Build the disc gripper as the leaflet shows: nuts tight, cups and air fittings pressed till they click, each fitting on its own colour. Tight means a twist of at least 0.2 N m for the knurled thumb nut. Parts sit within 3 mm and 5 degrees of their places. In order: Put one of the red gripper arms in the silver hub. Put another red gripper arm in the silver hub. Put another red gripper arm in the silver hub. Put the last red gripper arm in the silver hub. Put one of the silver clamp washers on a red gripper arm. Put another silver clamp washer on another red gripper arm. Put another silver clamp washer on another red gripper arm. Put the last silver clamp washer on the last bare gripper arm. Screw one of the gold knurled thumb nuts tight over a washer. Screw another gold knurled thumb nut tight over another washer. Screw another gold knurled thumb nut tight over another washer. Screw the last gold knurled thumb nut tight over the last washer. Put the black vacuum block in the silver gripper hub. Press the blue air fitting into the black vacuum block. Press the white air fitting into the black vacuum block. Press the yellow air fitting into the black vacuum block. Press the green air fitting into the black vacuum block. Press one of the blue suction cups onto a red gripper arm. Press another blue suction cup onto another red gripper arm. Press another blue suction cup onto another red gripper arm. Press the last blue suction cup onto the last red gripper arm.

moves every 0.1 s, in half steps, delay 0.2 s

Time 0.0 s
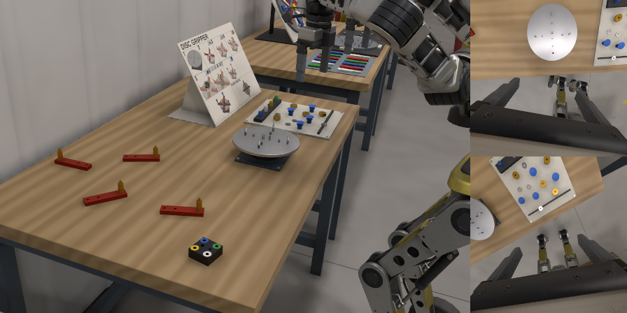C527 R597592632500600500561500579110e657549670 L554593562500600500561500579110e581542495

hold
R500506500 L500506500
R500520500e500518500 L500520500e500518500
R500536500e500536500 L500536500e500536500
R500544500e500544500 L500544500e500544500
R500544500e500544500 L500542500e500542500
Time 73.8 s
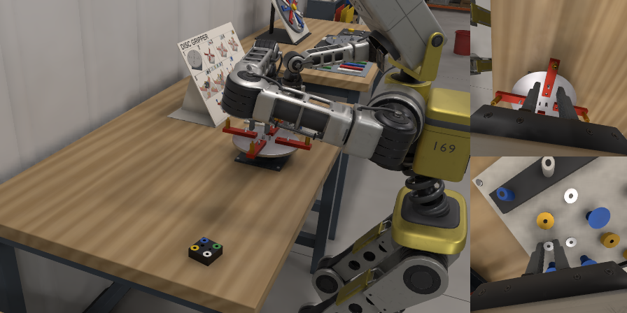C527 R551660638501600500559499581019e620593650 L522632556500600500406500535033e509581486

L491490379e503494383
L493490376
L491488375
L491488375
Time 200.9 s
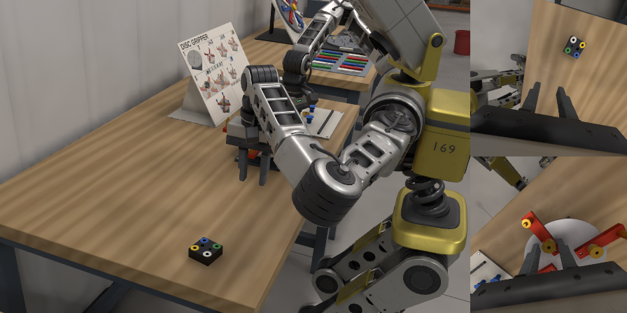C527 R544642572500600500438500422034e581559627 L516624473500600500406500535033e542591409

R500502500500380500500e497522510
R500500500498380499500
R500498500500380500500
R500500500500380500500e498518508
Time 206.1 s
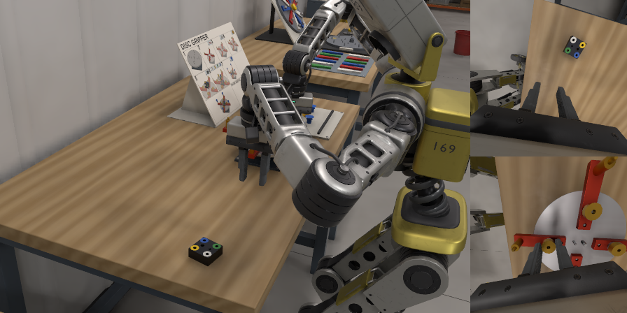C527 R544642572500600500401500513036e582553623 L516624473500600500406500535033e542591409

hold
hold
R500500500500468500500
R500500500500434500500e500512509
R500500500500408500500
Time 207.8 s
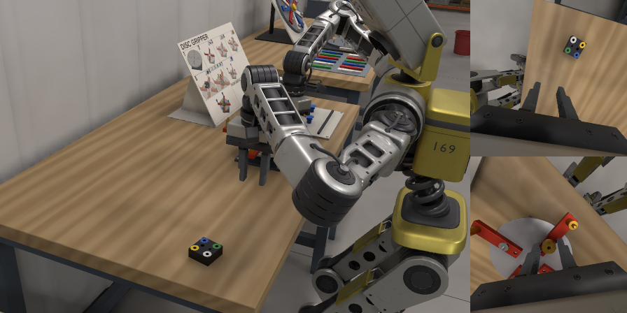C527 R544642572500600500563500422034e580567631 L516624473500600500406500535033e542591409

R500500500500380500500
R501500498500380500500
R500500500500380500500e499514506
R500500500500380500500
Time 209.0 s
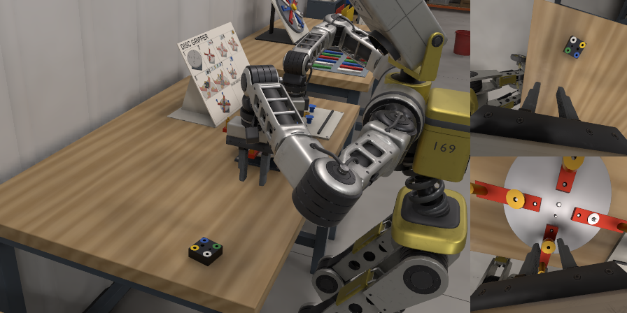C527 R544642572500600500479500598034e579577634 L516624473500600500406500535033e542591409

R500500500500484500500
hold
R500500500500504500500
R500500500500526500500
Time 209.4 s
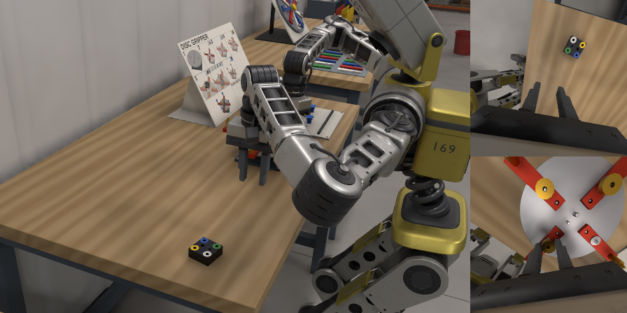C527 R544642572500600500444500583026e579578634 L516624473500600500406500535033e542591409

R500500500500552500500
R500500500500580500500e500488496
R500500500500602500500
R500500500500610500500
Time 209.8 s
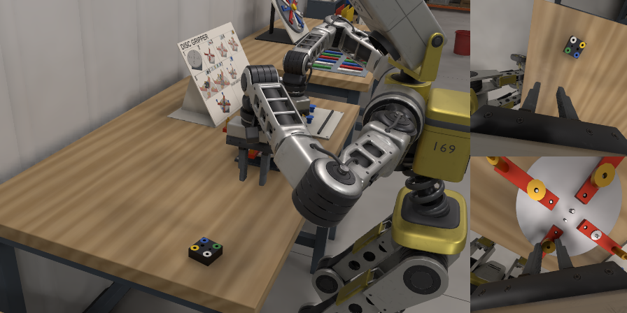C527 R544642572500600500461500592026e579578634 L516624473500600500406500535033e542591409

R500500500501612498500e500484496
R499500502501612498500
R499500502500612500500
R499500502502614501500e501484494
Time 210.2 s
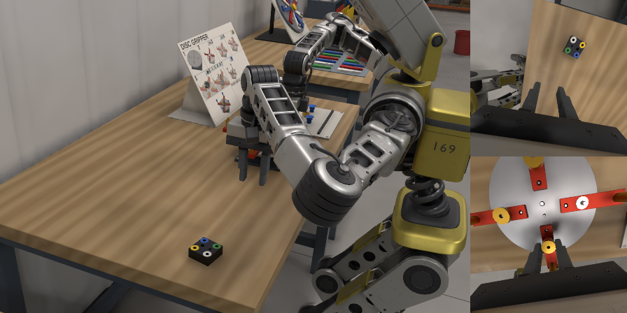C527 R544642571500600500538500593026e579575634 L516624473500600500406500535033e542591409

R499500502502614501500
R499500502500612500500
R499500502501612498500e501482494
R499500502501612498500
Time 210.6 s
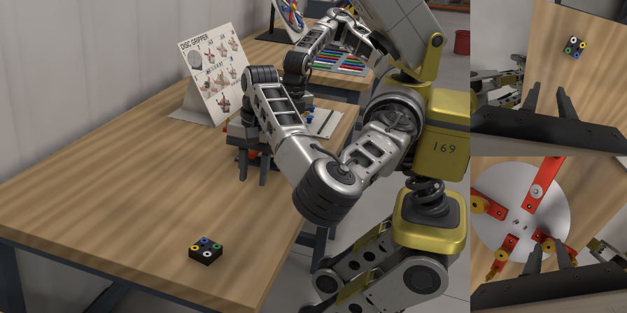C527 R544642571500600500594500533026e579572633 L516624473500600500406500535033e542591409

R499500502503612499500
R501500503503612499500e502480492
R502500501500612500500
R502500501500612500500
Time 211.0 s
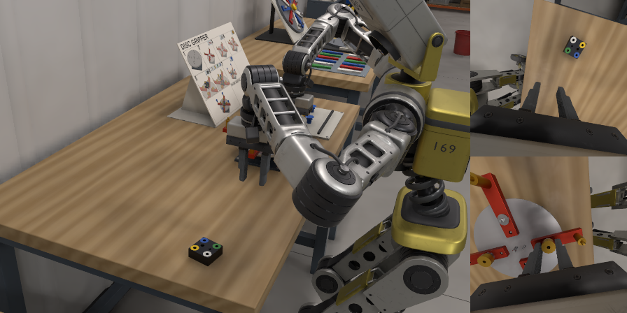C527 R544642571500600500588500452026e580569632 L516624473500600500406500535033e542591409

R502500501500612500500e503478490
R502500501501612498500
R502500501501612498500
R502500501501612498500
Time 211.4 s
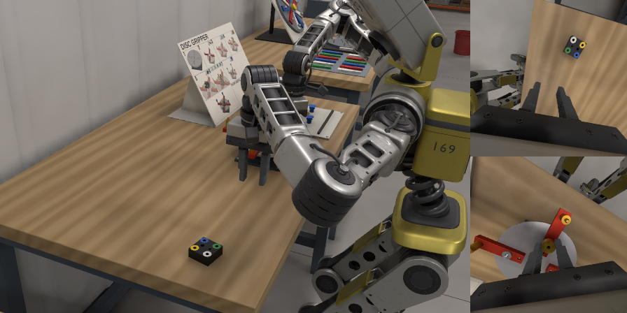C527 R544642571500600500523500403026e580565630 L516624473500600500406500535033e542591409

R502500501501612498500e503474486
R500500500501612498500
R500500500503612499500
R500500500503614499500
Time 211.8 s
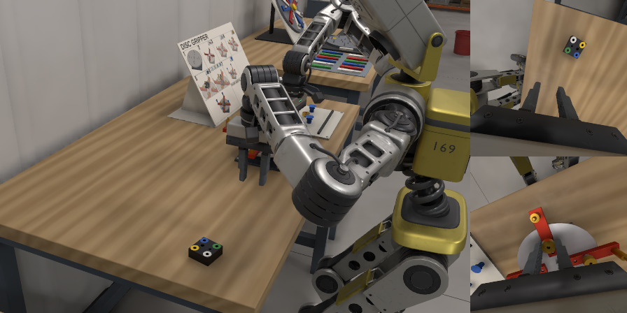C527 R544642572500600499443500418026e581560628 L516624473500600500406500535033e542591409

R500500500501610498500
R500500500500590500500e503474481
R500500500500568500510
R500500500500538500508
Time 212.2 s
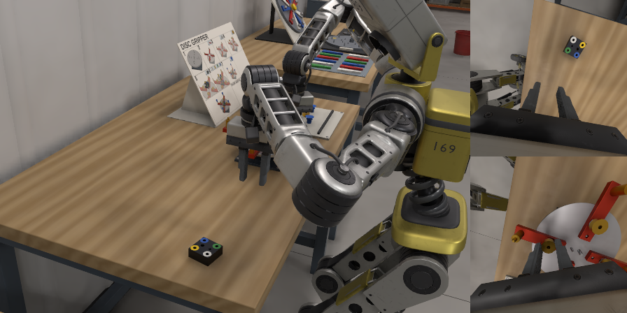C527 R544642572500600500401500487026e581555624 L516624473500600500406500535033e542591409

hold
R500500500
hold
hold
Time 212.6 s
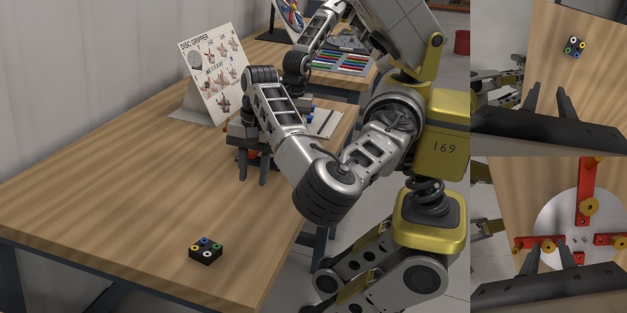C527 R544643572500600500402500519034e582552622 L516624473500600500406500535033e542591409

R500500500500472500500
R500500500500440500500
R500500500500412500500
R500500500500396500500
R500500500500390500500
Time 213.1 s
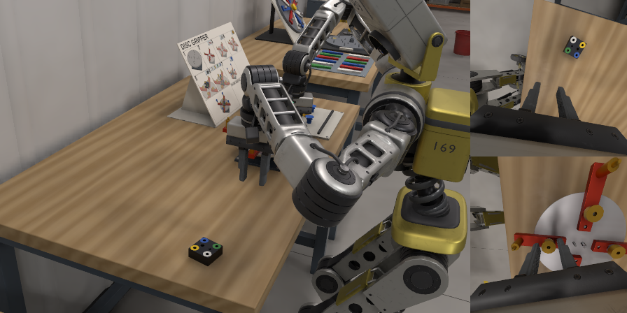C527 R544643572500600500400500497034e581554623 L516624473500600500406500535033e542591409

R500500500500390500500e496522512
R500500500500388500500
R500500500500388500500
R500502500500388500500e497520510
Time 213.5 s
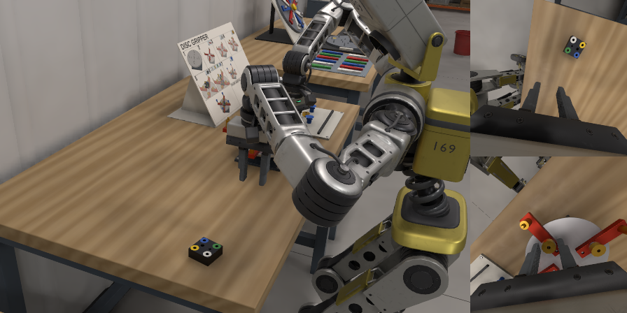C527 R544642572500600500432500426034e581560627 L516624473500600500406500535033e542591409

R500502500500388500500
R500500500498388499500
R499500502500388500500e500516509
R500500500500388500500
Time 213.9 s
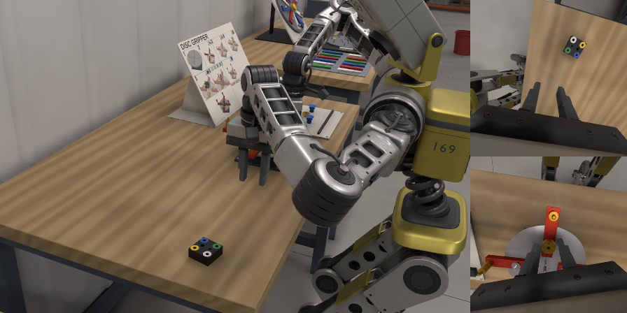C527 R544643571500600500510500400034e580564629 L516624473500600500406500535033e542591409

R501500498500388500500
R500500500498390499500
R499500502500390500500e499512506
R500500500500388500500
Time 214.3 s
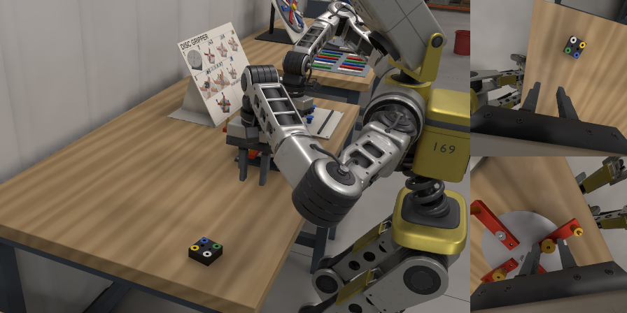C527 R544643571500600500581500441034e580569631 L516624473500600500406500535033e542591409

R501500498500388500500
R500500500498388499500e500514504
R500500500500388500500
R500500500500388500500
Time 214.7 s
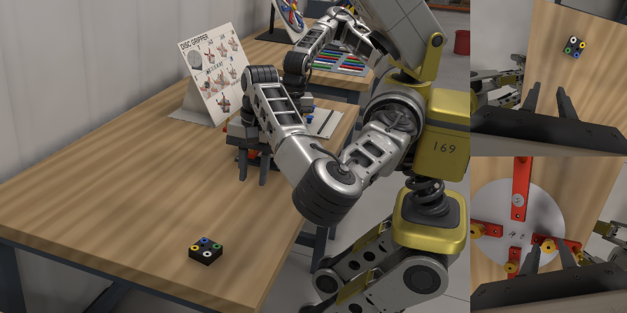C527 R544643572500600500598500520034e579572633 L516624473500600500406500535033e542591409

R500500500500392500500
R500500500500406500500e500508504
R500500500500426500466
R500500500500458500500
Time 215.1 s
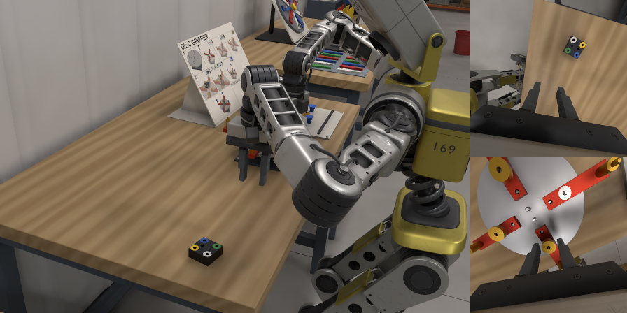C527 R544643572500600500552500585034e579575634 L516624473500600500406500535033e542591409

R500500500500484500500
hold
R500500500500504500500
R500500500500526500500
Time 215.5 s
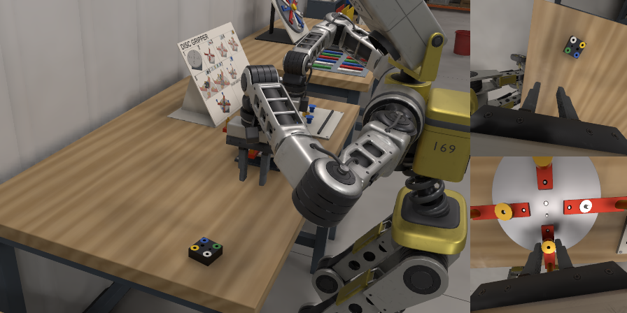C527 R544642571500600500518500598026e579576634 L516624473500600500406500535033e542591409

R500500500500552500500
R500500500500580500500e502486496
R500502500500600500500
R500502500500608500500
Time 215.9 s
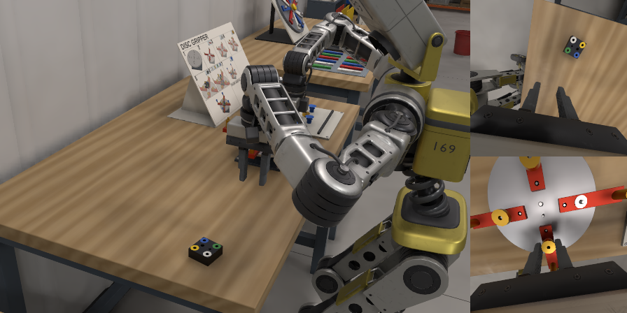C527 R544642571500600500537500593026e579576634 L516624473500600500406500535033e542591409

R500502500500610500500e501482494
R500502500500612500500
R500502500500612500500
R500502500500610500500
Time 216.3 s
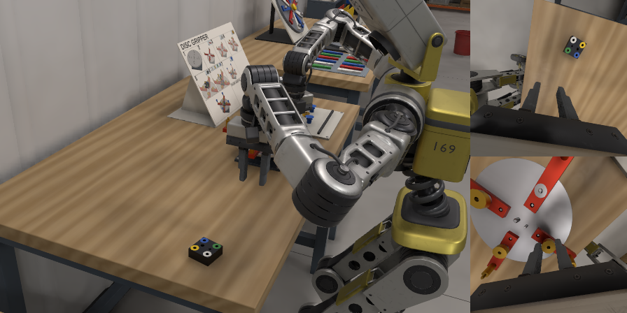C527 R544642571500600500592500540026e579572633 L516624473500600500406500535033e542591409

R500502500500610500500e501484494
R502502501500610500500
R502502501500610500500
R502502501501610498500e502480492
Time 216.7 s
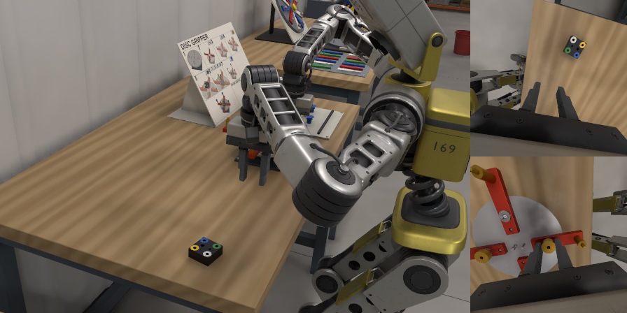C527 R544643571500600500591500460026e580569632 L516624473500600500406500535033e542591409

R502502501501610498500
R502502501500610500500
R502502501500610500500
R502502501501610498500e500476487
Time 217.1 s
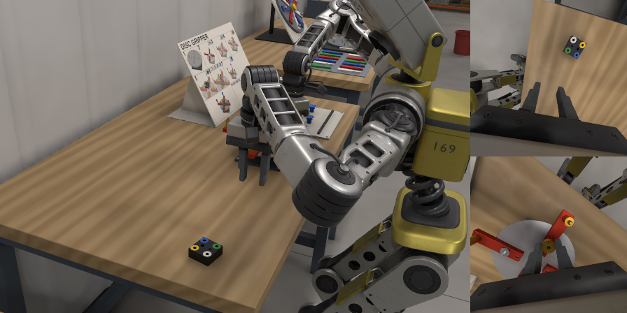C527 R544643571500600500533500405026e580565630 L516624473500600500406500535033e542591409

R502502501501612498500
R502502501501612498500
R500500500500606500500
R499500502502584501500
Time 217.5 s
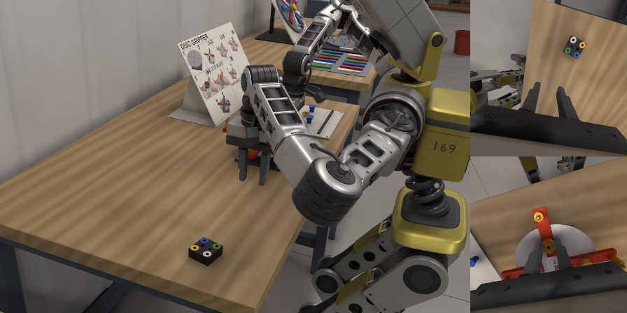C527 R544643572500600500452500412026e581561628 L516624473500600500406500535033e542590409

R499500502502560501500e502482487
R499500502500532500500
R499500502500512500500
hold
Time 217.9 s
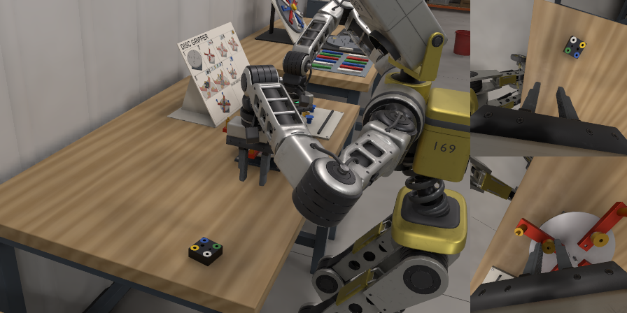C527 R544643571500600500410500457024e581557626 L516624473500600500406500535033e542591409

hold
hold
R499500502500522500500
R499500502501542498500
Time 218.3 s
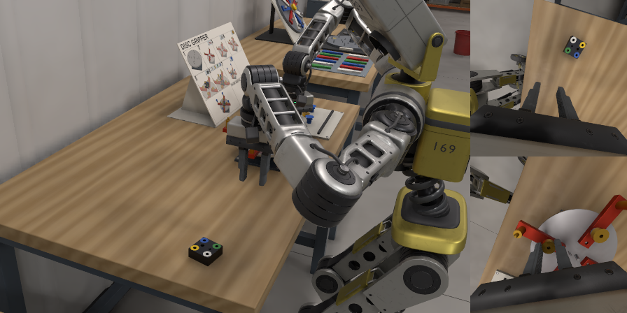C527 R544643571500600500408500461024e581557626 L516624473500600500406500535033e542591409

R499500502501548498500
R500500500500542500500
R500500500500526500500
hold
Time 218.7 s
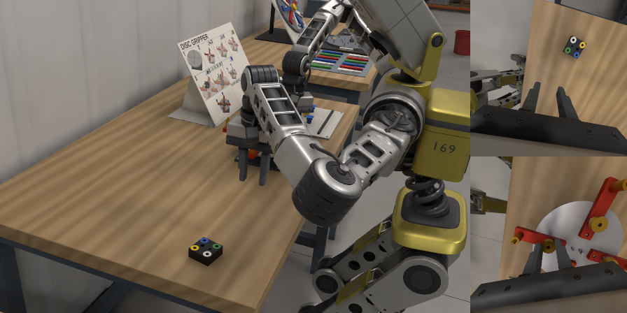C527 R544643572501600500401501486026e581556625 L516624473500600500406500535033e542591409

R500500500500504500500
hold
hold
R500500500500502500510 L492508494500502500503
R500498500 L482518487500506500512
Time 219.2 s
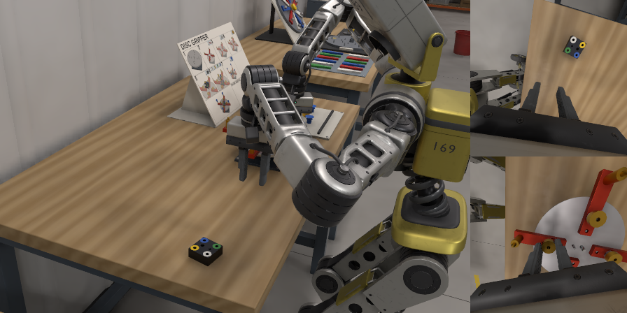C527 R544643572501600500400501493026e581555624 L516624473500600500406500535033e542591409

R501488503500500500500 L465536476500510500500
R502476505500496500500 L450552466500514500512
R504472518500486500500 L436566454500516500500
R509476536502474501500 L429572451502520501508
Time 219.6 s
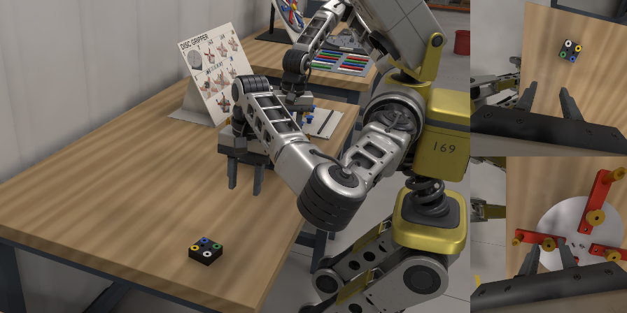C527 R544641572501600500400501493036e582555624 L511630469500600500408500540056e543592408

R518488558500458500500 L436566454501518503500
R523498579500444500500 L449556463499514502500
R528508592500436500500e576540558 L466542478499510502500
R529512598500430500500e583556557 L482528491
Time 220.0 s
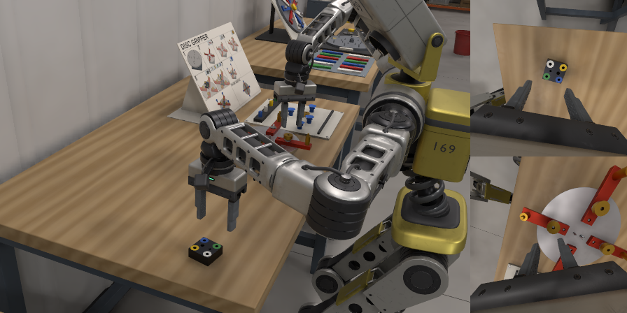C527 R547637581500600500405500469036e590556631 L497645459500600500414500552065e546594406

R530514600500426500500e588572556 L495514497
R529516602502426501500e587580546 L500504500
R529516604502426501500e583572531
R529516602503428499500
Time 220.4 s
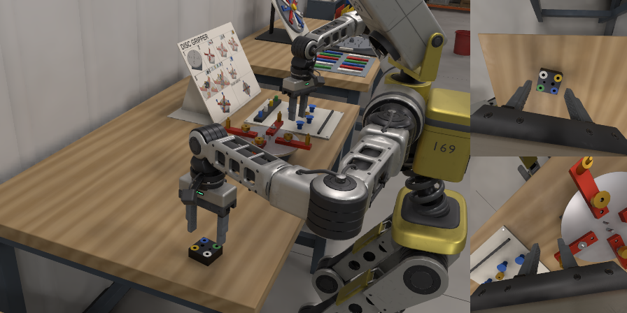C527 R553639603500600499433499425036e608569644 L494650457500600500416500555065e545595406

R529516602503428499500
R529514602500426500500
R529514602500426500500
R528514601502426501500
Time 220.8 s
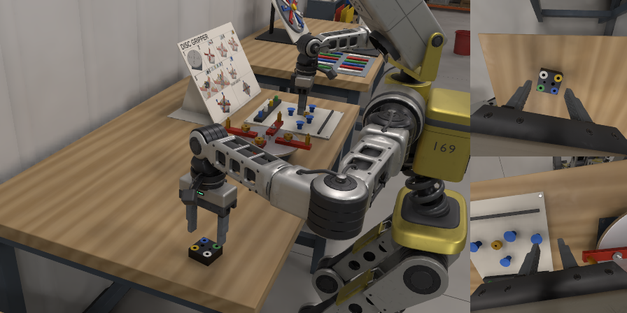C527 R559643625500600500481500402036e626582649 L494650457500600500416500554065e546595406

R529516599503428499500
R527514594503432499500
R520510580502442501500
R517510560502456501500
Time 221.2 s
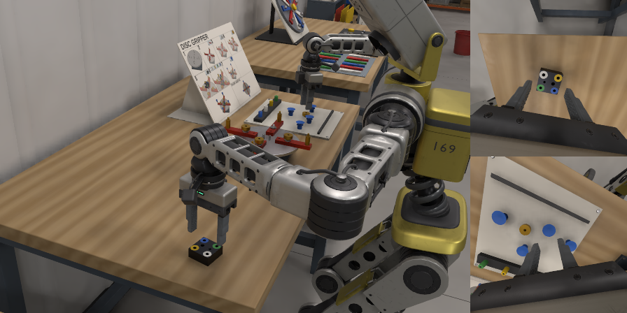C527 R566646647500600500534500406036e637590648 L494650457500600500416500554065e546595406

R511514537500472500500
R504516518500486500500
hold
R500504500
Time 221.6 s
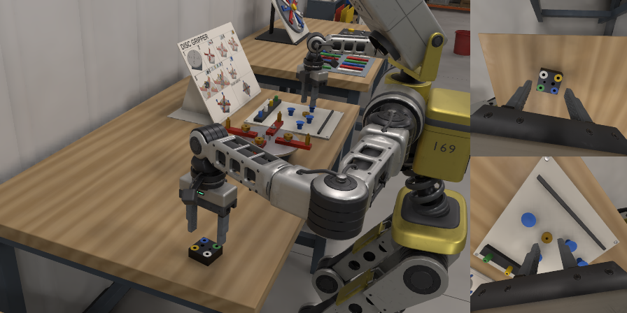C527 R569649658500600500559500420036e640593647 L494650457500600500416500554065e546595406

hold
R500500500
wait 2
R497508501501504498500
R496520500501506498500
